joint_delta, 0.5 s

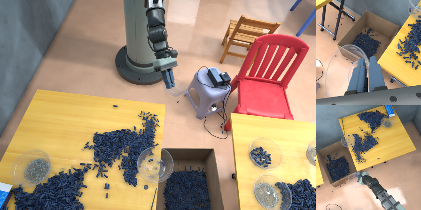R joints -14 68 40 33 27 -26 126, 702 208 638, 62 36 -69, 67 -71 23, 10. Camera 1285 160 1377, -54 0 -84, -10 99 7

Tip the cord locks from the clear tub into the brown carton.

R604539495495591383579499
